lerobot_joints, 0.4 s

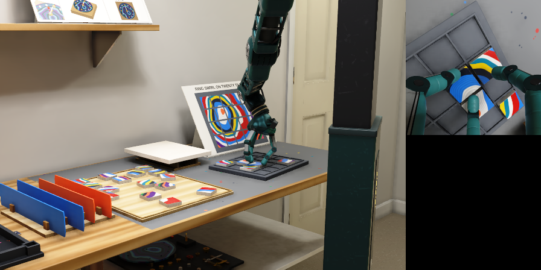R joints 64 40 23 -25 -89 -74, 241 -353 45, 10 33 -94, 98 15 15, 49, tips 0 -30 154, 33 19 152, -26 15 153. Torso joints 823. Base. Camera -233 1374 479, 35 -92 -19, -93 -36 0
{"j1.pos": 63.5, "j2.pos": 40.3, "j3.pos": 23.5, "j4.pos": -25.3, "j5.pos": -89.2, "j6.pos": -73.5, "grip.pos": 33, "thumb_x.pos": 0.0, "thumb_y.pos": -30.3, "thumb_z.pos": 154.2, "index_x.pos": 33.4, "index_y.pos": 19.3, "index_z.pos": 152.2, "middle_x.pos": -26.1, "middle_y.pos": 15.1, "middle_z.pos": 153.0, "t1.pos": 823.1, "forward.pos": 0.0, "left.pos": 0.0, "turn_left.pos": 0.0}

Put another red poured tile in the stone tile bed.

{"j1.pos": 58.4, "j2.pos": 36.7, "j3.pos": 38.2, "j4.pos": -25.4, "j5.pos": -101.9, "j6.pos": -73.5, "grip.pos": 42, "thumb_x.pos": 0.0, "thumb_y.pos": -37.3, "thumb_z.pos": 152.5, "index_x.pos": 35.7, "index_y.pos": 21.2, "index_z.pos": 152.2, "middle_x.pos": -32.7, "middle_y.pos": 19.0, "middle_z.pos": 153.0, "t1.pos": 823.2, "forward.pos": -0.1, "left.pos": 0.0, "turn_left.pos": 0.0}
